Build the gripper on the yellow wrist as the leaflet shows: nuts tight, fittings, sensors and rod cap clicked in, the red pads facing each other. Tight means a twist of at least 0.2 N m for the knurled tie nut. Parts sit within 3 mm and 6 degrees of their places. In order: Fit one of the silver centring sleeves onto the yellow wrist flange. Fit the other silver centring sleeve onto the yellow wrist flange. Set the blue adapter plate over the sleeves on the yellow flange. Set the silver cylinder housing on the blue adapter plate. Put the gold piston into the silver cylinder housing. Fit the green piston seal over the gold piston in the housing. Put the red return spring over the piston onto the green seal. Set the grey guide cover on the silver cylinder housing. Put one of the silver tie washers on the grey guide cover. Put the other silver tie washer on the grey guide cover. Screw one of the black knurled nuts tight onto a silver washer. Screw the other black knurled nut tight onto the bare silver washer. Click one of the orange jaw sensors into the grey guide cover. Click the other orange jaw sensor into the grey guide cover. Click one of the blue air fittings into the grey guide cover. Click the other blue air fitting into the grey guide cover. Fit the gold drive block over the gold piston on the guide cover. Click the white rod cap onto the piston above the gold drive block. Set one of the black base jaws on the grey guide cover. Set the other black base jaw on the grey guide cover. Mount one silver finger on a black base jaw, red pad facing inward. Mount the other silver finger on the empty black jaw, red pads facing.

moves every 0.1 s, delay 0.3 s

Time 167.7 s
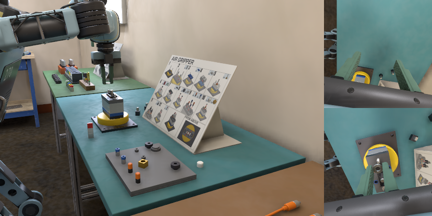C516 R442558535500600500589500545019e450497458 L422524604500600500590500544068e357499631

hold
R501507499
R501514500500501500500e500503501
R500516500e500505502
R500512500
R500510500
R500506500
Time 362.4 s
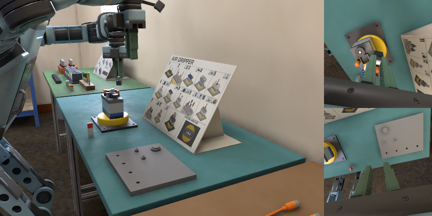C516 R478524455500600500544500410023e433488395 L454552537500600500599500489009e420508605

L489487491500481500500
L488490489500482500500
L489500490500483500500
L493513493500484501500
L497520497499489501500
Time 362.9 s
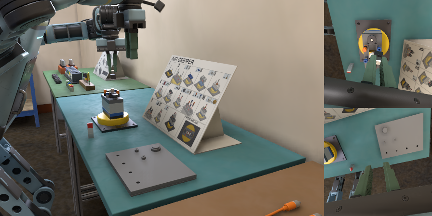C516 R478524455500600500544500410023e433488395 L449544533500600500597500525009e420504603

L499521500499495500500
L500515501
L500506500
hold
hold
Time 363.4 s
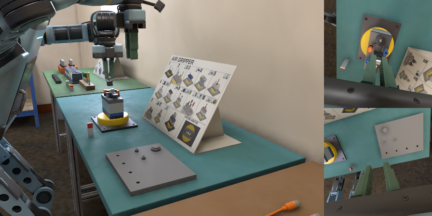C516 R478524456500600500544500410023e433488395 L446552530500600499590501544009e421507602

L500507501501500500500
L499514501502500500500
L499514500
L500510499
L501507499
L501506500
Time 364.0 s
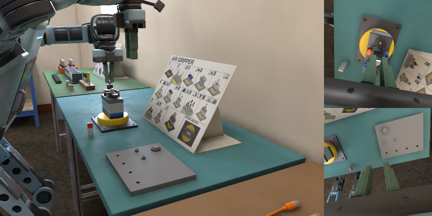C516 R478524456500600500544500410023e433488395 L446556530500600501590500544009e421509602

hold
hold
hold
L500503500
L500506500
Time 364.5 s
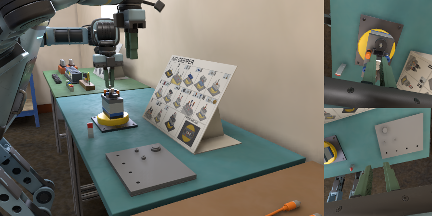C516 R478524455500600500544500410023e433488395 L446560530500600501590500544009e421511602

hold
hold
hold
L500500500500500500514
L500500500500500500506
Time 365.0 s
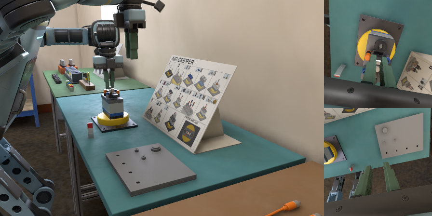C516 R478524455500600500544500410023e433488395 L446561530500600501590500544009e421512602

hold
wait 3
L500497500
L499492500
L500486500
L500482500
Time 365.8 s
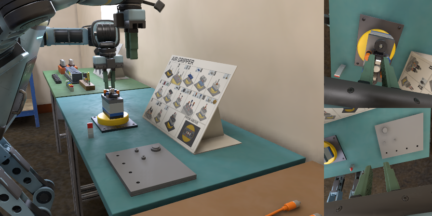C516 R478524455500600500544500410023e433488395 L446561530500600501590500544015e421512602

L500483500
L500486500
L500490500
hold
L500499500
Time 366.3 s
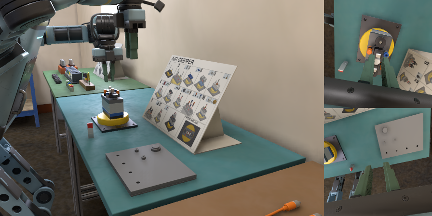C516 R478524455500600500544500410023e433488395 L446553530500600501590500544015e421508602

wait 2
B500500496
B499499484
B498499467
B498499452
B498499441
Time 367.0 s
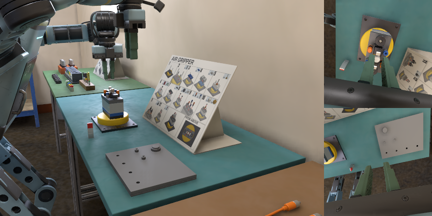C516 R478524455500600500544500410023e433488395 L446551530500600501590500543015e421507601

B497498436
B497498435
B498499441
B498499451
B498499464
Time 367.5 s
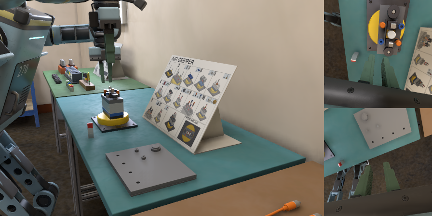C516 R464524431500600500526500404023e409488380 L447552510500600501597500526015e436507585

B499499480
hold
hold
hold
hold
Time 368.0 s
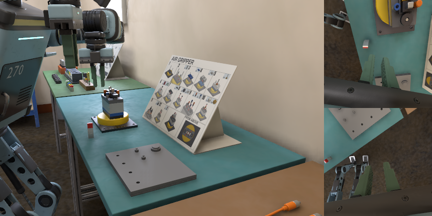C516 R448524411500600500510500401023e385488371 L444551493500600501600500510015e446507568

hold
L509497506499499500525
L520493514497497500500
L531489522494494499500
L537487527493493499500
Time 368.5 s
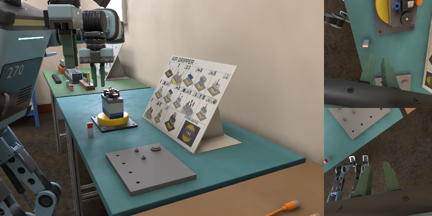C516 R449524412500600500510500401023e386488371 L444551493500600501600500510015e446507568

L541486529492492499500
L542485529491490498500
L542485529490489497500
L542485529490489497500
L543485529489489496500
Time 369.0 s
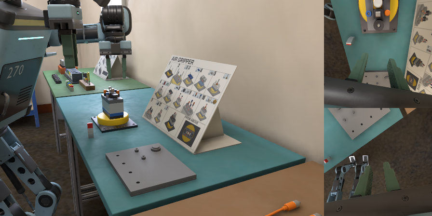C516 R449524412500600500510500401023e385488371 L461546505502600490598500521040e445506583

L543485529489489495500
L543485529490488495500
L544484530489488495500
L544485530489488494500
L544485530490488493500
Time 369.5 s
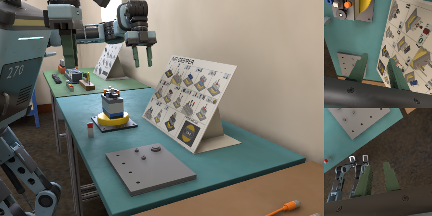C516 R449524411500600500510500401023e385488371 L487536523514595471590500543040e440507602

L543484529491488493500
L544483531491488493500
L544484530492489493500
L544484531492490493500
L543484531493490493500
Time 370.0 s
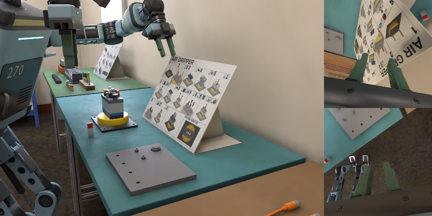C516 R449524411500600500510500401023e385488371 L511528539533585459578500562040e438508608

L542488530494491493500
L535506524495492493500
L526528517496493494500
L514544509
L505551503
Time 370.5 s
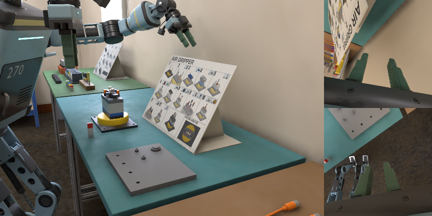C516 R448524411500600500510500401023e385488371 L534520556551574455566501575040e439508605

L500554499
L500554499
L500554500
L500553500
L499551499
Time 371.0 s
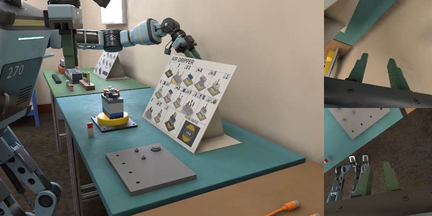C516 R449524411500600500510500401023e385488371 L539543560555571456562500578040e437519607

L500544499
L500533500
L500522500
L500510500
hold
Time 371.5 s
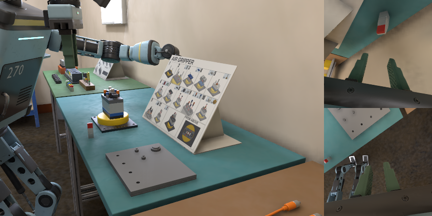C516 R449524411500600500510500401023e385488371 L539571560555571456562500578040e435532606

hold
hold
hold
L500503500498502497504
L499506499495505494500
L498509498492508492500
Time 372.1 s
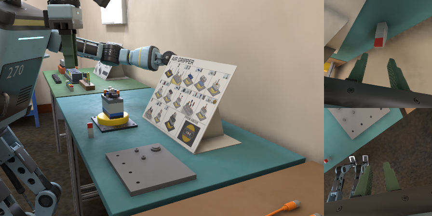C516 R449524411500600500510500401023e385488371 L539577560555571456562500578040e435535605

L498511498491509492500
L499523499494505494500
L500532500
L500529499500500500500
L500518500500500500503
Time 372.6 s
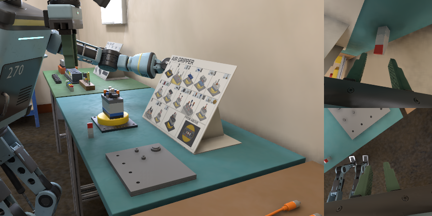C516 R448524412500600500510500401023e385488371 L539581559557558442571501571044e432541605

L500508500500500500500
L500503501500500500497
L500500500
hold
hold
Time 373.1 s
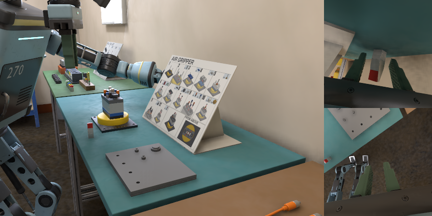C516 R448524411500600500510500401023e385488371 L539592559558557441571500570042e432547600

hold
L500500500501500500460
L500500500501500500460
L500499500500500500472
hold
hold
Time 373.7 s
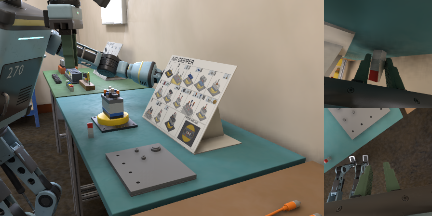C516 R449524411500600500510500401023e385488371 L539592559558557442571500570026e432547600

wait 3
L500497500
L500492500
L498484502
L495476504
L487478511
L475488522
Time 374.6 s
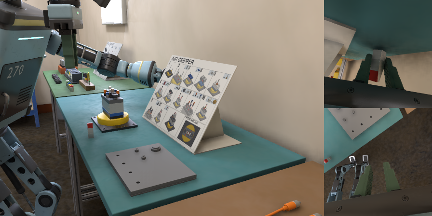C516 R449524411500600500510500401023e385488371 L539590559558557442571500570026e431545602

L465499530
L462505532e466500543
L462508532e466498538
L463509531e465498534
L464508530e466497530
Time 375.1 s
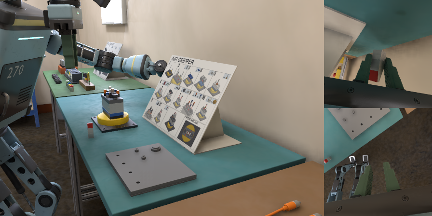C516 R449524411500600500510500401023e385488371 L528583568558558442571500571026e422544618

L466508529e467495526
L472506524e473494520
L480505517e481495513
L488503510
hold
